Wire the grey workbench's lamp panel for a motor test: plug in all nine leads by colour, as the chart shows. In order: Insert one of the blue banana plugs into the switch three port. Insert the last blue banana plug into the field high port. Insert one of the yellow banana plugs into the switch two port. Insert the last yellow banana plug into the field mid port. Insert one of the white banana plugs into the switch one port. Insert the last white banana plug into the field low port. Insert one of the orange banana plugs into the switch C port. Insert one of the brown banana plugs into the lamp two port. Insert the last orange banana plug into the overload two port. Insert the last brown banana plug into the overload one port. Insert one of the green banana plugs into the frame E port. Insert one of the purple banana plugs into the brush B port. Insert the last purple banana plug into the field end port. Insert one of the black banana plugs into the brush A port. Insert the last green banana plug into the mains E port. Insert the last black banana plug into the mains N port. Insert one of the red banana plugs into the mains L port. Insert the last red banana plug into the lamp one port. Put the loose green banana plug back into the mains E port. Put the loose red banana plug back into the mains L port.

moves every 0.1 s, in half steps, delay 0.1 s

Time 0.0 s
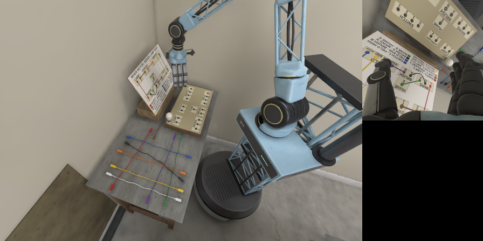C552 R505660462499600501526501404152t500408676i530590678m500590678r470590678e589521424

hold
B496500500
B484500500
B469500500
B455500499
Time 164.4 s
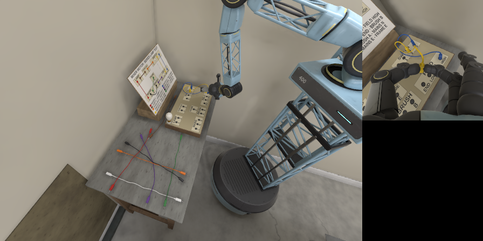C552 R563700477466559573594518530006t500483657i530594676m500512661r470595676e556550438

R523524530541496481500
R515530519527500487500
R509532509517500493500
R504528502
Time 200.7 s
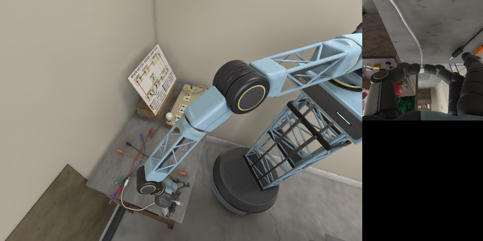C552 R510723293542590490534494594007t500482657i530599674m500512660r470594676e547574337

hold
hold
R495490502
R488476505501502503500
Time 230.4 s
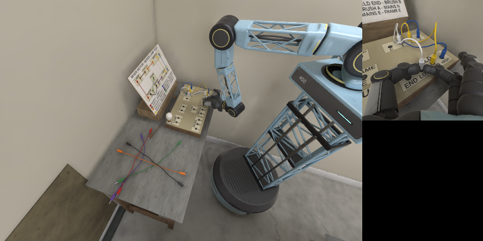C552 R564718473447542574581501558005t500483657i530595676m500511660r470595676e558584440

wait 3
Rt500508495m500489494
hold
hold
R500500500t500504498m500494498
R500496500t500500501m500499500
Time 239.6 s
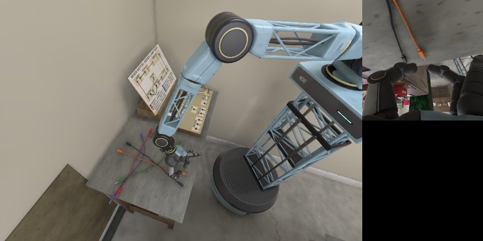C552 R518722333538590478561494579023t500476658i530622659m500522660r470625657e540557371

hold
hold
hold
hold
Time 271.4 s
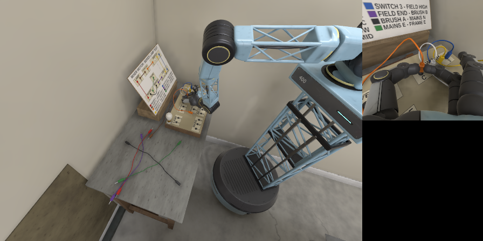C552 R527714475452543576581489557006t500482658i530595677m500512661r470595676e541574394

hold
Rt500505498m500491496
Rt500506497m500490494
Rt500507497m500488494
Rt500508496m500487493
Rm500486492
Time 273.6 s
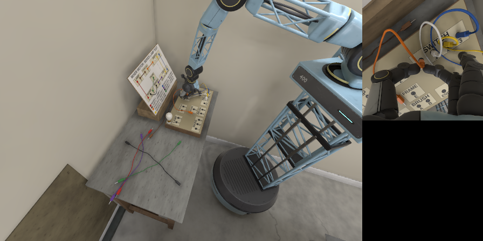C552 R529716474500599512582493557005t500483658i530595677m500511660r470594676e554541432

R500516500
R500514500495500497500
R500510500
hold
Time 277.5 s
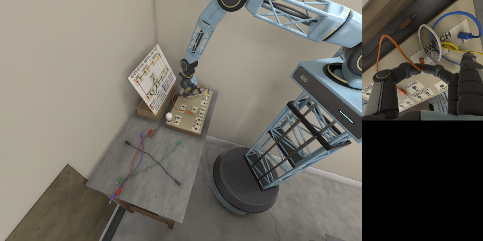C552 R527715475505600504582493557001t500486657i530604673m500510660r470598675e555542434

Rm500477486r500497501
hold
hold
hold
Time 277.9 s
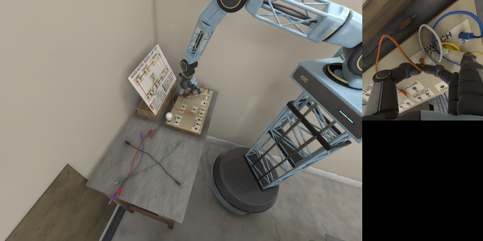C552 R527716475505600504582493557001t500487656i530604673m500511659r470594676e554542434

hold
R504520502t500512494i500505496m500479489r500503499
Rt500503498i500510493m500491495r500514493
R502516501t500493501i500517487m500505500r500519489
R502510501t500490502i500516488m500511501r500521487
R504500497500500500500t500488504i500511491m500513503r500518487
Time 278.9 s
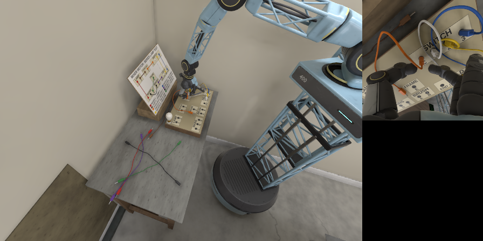C552 R529714473505600504582494557027t500473659i530617664m500524661r470624658e555538433

R508448457498506499500t500503499i500505496
R490446448496512496500i500505496m500499500
R472450441494520495500i500505496
R448462434489526495500i500504496
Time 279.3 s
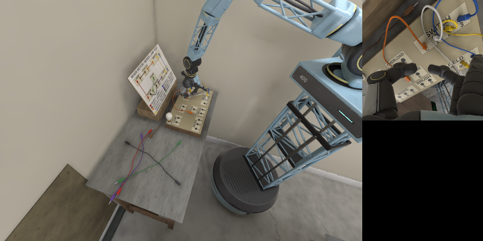C552 R530703464506600502585494552023t500476658i530622660m500522660r470625657e554528424

R436474427488530494500
R428482425488532494500e478510451
R427488423488532496500i500504496
R429490424488534496500i500503497
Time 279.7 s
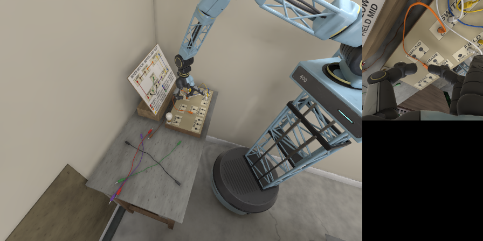C552 R517698448509599493594493533023t500476658i530621660m500522660r470625657e550528414

R428490425487532498500
R426490425487532498500
R426490425487532500500
R428490425487534500500i500503497
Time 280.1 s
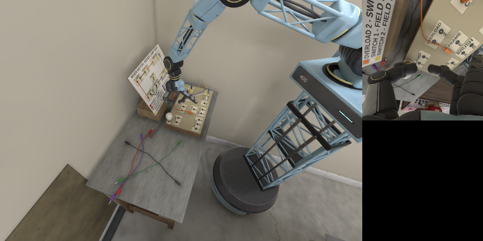C552 R503696432509598483599493510023t500476658i530620661m500522660r470625657e547531405

R428492425486534502500
R431498425486532502500
R430504426487532504500i500503497
R433518433487532504500
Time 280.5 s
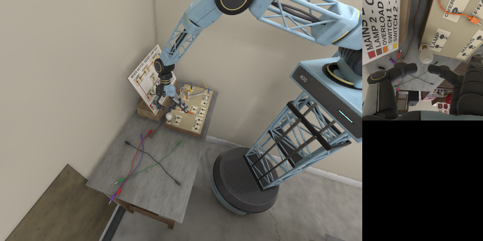C552 R489695416504596473599493487023t500476658i530619662m500522660r470625657e545535401

R438534437488532505500i500503497
R445554441488532505500i500507494
R446566443487534507500
R450574448487534507500
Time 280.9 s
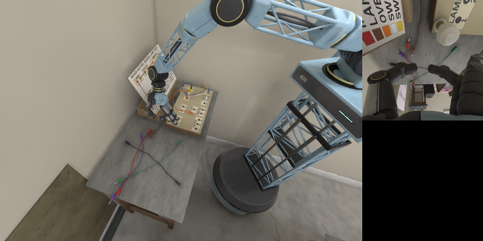C552 R476703403494594465594493465023t500476658i530620662m500522660r470625657e543546400

R455574452489532508500
R463566461492526507500
R474556471495518506500
R483540485497512505500
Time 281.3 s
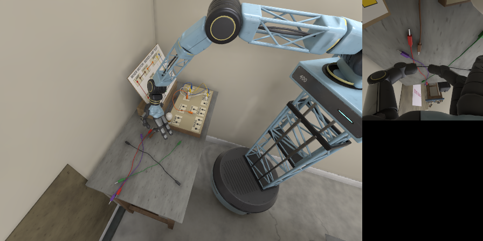C552 R468716393484591461585492447023t500476658i530625657m500522660r470625657e542560400

R492526494
hold
hold
hold
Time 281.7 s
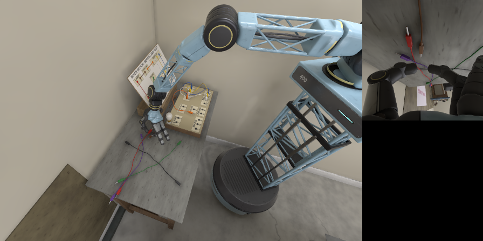C552 R466721391481590461583493445023t500476658i530625657m500522660r470625657e542563401

hold
hold
R502510501
R502522501
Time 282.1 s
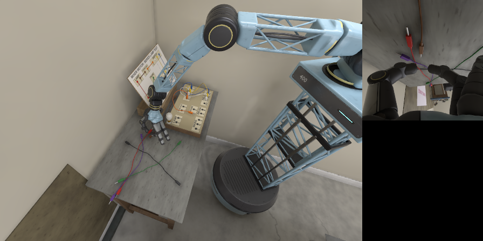C552 R466721391481590461583494445023t500476658i530625657m500522660r470625657e542563401

R502538501
R502544501500502500500
R502540501
R502530501
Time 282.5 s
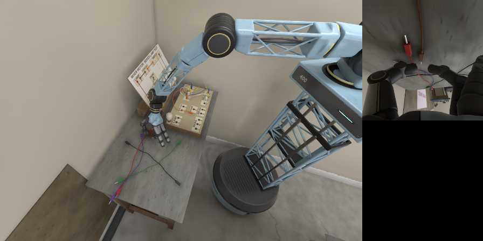C552 R466730391481590461583493444023t500476658i530625657m500522660r470625657e542571401

R500518500
R502512501
R500504500
R500502500
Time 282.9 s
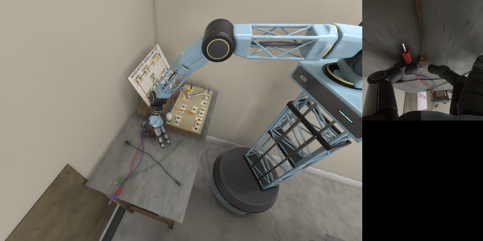C552 R466732392480590461583494444023t500476658i530625657m500522660r470625657e542574401

hold
hold
hold
Rt500503500m500496500
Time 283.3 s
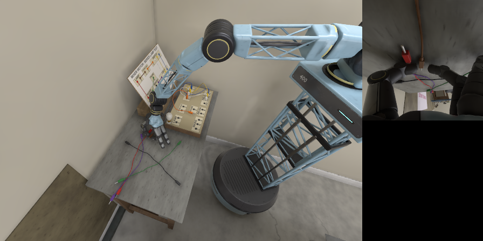C552 R466732391480590461583494444023t500476658i530625657m500522660r470625657e542574401

Rt500505500m500495500
Rm500495500
Rt500504500m500495500
Rt500503500m500495500
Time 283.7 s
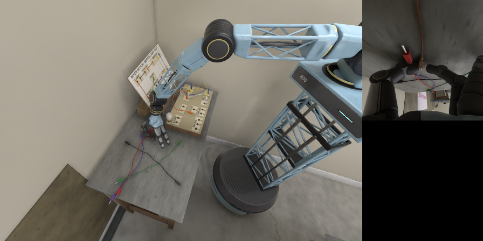C552 R466732391480590461582494444013t500480658i530625657m500517660r470625657e542574401

Rt500503500m500495500
Rt500504500m500495500
Rt500504500m500495500
Rt500501499m500498499
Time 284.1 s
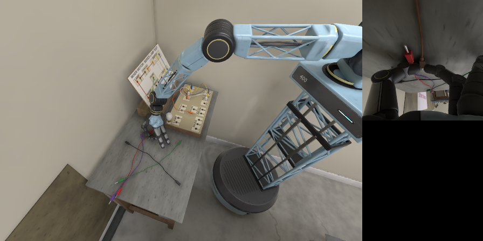C552 R466732391480590461583494444006t500483658i530625657m500513661r470625657e542574401

R500502500t500503498i500498502m500494497r500496503
R500502500i500495504r500493506
Ri500494505m500494497r500493506
R500500500i500495504r500493505
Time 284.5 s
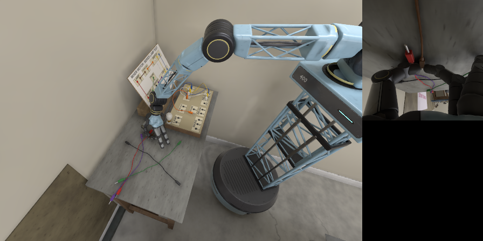C552 R466732391480590461583494444006t500483658i530620661m500512660r470619662e542574401

Ri500494505m500494497r500493505
Ri500494505r500494504
Ri500495504r500496503
Ri500498501
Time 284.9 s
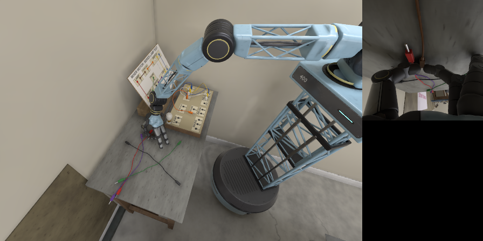C552 R466732391481590461582493444005t500483658i530617664m500511660r470612667e542574401

Rt500504498i500499501m500493497r500497502
Ri500496503r500496503
Rt500505498i500493505m500492496r500494504
R501500498t500505497i500495504m500491495r500493504
R501494498t500506497i500494505m500490495r500494503
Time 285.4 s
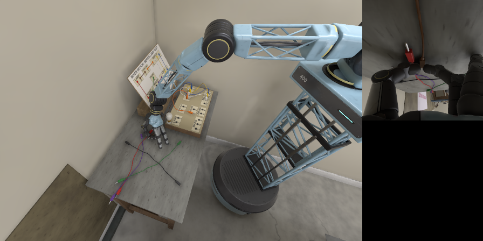C552 R466732391481590461582493444005t500483658i530615665m500511660r470607670e542574401

R501492489501494503500i500493505r500494503
R506490474501488503500i500495504r500493503
R510494458500482500500i500495503m500491495r500494503
R513498448500478500500t500505497i500497502m500493496r500495502
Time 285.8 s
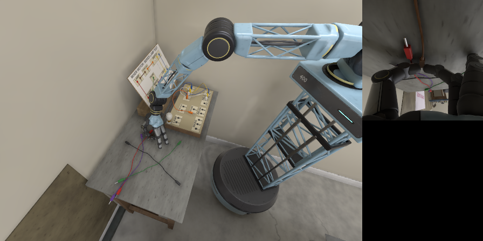C552 R467730388482590460585494448004t500483658i530610669m500511660r470599674e542572399

R515500443500476500500t500503498i500499500m500495497r500499501
R518500442500476500500t500504498i500503498m500494497r500501500
R516504446499478502500m500493496r500501500
R512506450499480502500t500505497m500492496r500499500
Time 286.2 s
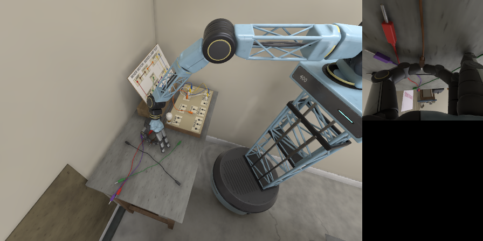C552 R471730377490590458593493464004t500483658i530605672m500511660r470597675e541572393

R508510466500484500500i500502498r500498501
R505512480t500506497m500491495r500498501
R504512493m500490494
R501512498
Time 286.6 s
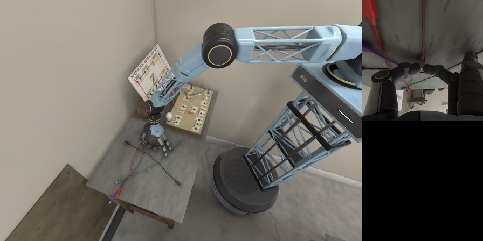C552 R473731371495590457596492472004t500483658i530607671m500511660r470596676e541574389

hold
hold
R501508498
hold
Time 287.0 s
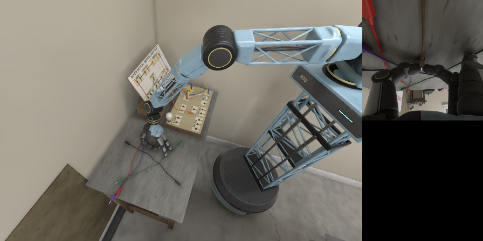C552 R473732371496590457596491473004t500483658i530607671m500511660r470595676e541575389

hold
Rt500503498i500500501m500495497
Rt500500499i500501500m500499500
Rt500499500m500501500
Ri500496503
Rt500498500i500495503m500502500
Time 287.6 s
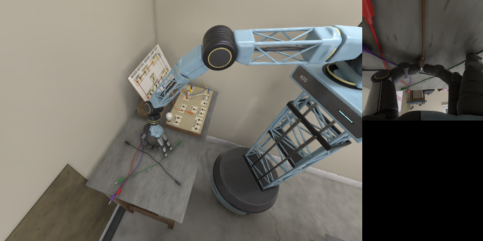C552 R473732371496590457596491473005t500483658i530610669m500511660r470595676e541575389

Rm500502500r500502499
Rt500495500i500499500m500506500r500504498
Rt500492500i500507495m500509500r500516491
Rt500494500i500513490r500517490
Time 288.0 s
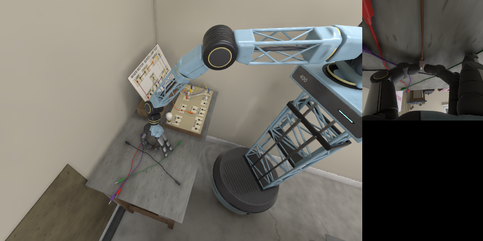C552 R473732371496590457596491472012t500480658i530608670m500515660r470598675e541575389

Rt500497500i500513490r500516490
Ri500511491r500514490
R499500502500500504500i500512488r500511491
Ri500507493r500509493
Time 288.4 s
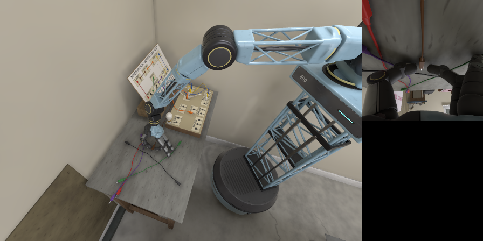C552 R473733371494590457596493472023t500475658i530621660m500521660r470618663e541575390

Rt500501500i500504497
R500496500i500502499
R500494500i500502498
R501486503
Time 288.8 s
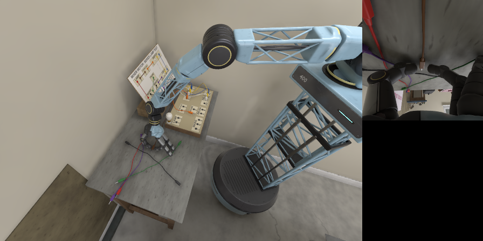C552 R473732371494590457596494472022t500476658i530625657m500521660r470625657e541574390

R504474511
R505468516
R508472520
R506484514
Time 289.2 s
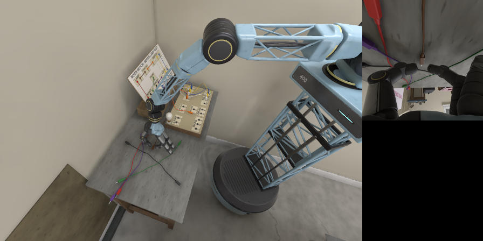C552 R474727373493590457596494472022t500476658i530623659m500521660r470625657e541568392

R503492508i500503497
hold
hold
hold
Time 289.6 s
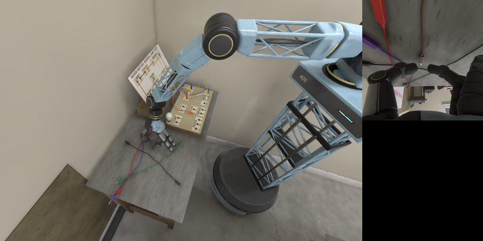C552 R474726375493590457596494472022t500476658i530622659m500521660r470625657e541567393

hold
R500514500500502500500
R501526498
R502536496500504500500
R499534497
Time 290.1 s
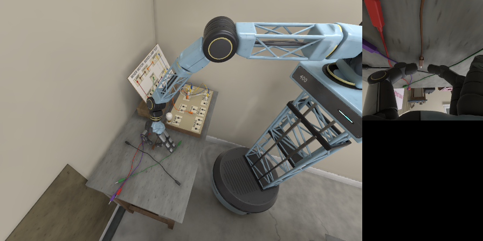C552 R474730374493590457595493471022t500476658i530622659m500521660r470625657e541571392

R501528498
R503520499
R500508500i500502498
Rt500499501i500502498
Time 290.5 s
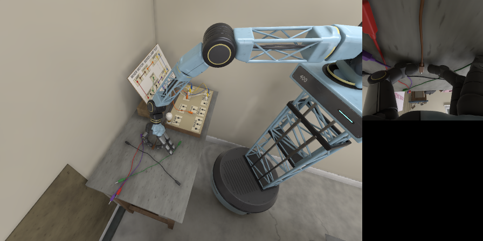C552 R474733374493590457595494470021t500477657i530623658m500521660r470625657e541575392

Ri500502498
Rt500498502i500503497
hold
Ri500503497
hold
Rt500497503i500504496
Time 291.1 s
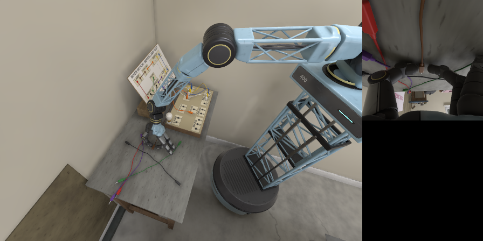C552 R474733374493590457595494470021t500477657i530624658m500521660r470625657e541574392

Rt500499502i500502498m500498500
Rt500503501i500501499m500494499
R502508501t500504501
Rm500495500
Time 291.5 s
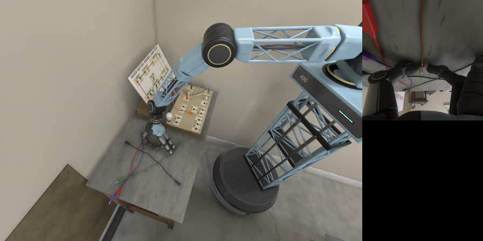C552 R474733374492590457595494470015t500479657i530624657m500517660r470625657e541574392

Rt500503501m500495500
Rt500503501m500495500
Rm500495500
Rt500501500m500497499
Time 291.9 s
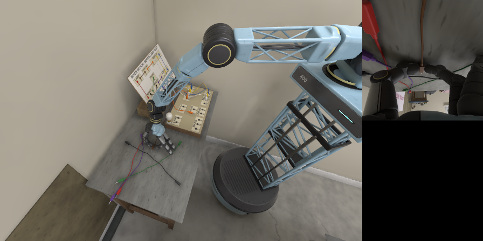C552 R474733374492590457595494470009t500481657i530624658m500513661r470625657e541574392

Rt500504498i500498502m500492495r500497503
Rt500507497i500494506m500487493r500493506
Ri500490508m500486492r500492506
Rt500507497i500491508r500492506
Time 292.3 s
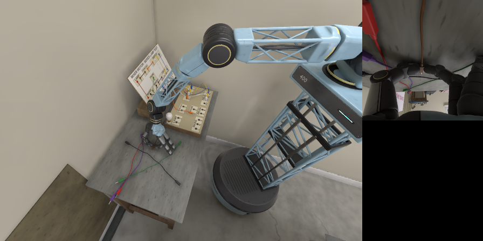C552 R474734374493590457595493470006t500482657i530623659m500511659r470619662e541575392

R503506499t500508497i500492506r500492506
Rr500492505
Ri500492506r500492505
Rr500492505
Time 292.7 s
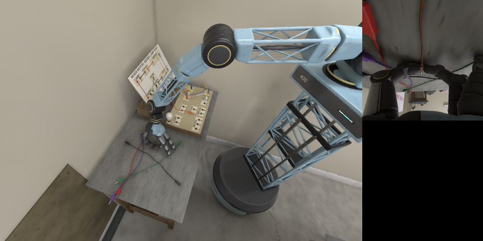C552 R474734374494590457595493470006t500482657i530621660m500511659r470609669e541575392

Rr500492505
Rr500492505
Rr500493504
hold
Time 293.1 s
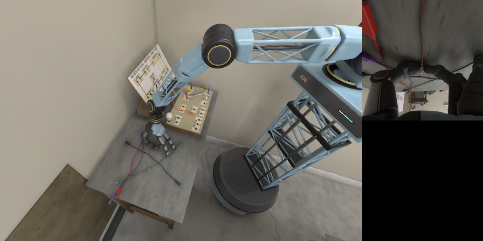C552 R474734374494590457595493470006t500482657i530621660m500511659r470600674e541575392

hold
R501500498
R501494498
R501478498
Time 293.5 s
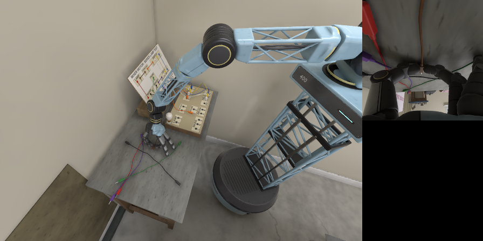C552 R474733374494590457595492470006t500482657i530619661m500511660r470598675e541574392

R500462500i500492506r500499500
R497452501t500507497i500492505m500488494
R500456500t500504499i500492505m500492497r500498501
R500472500t500503499i500492505m500494497r500497501
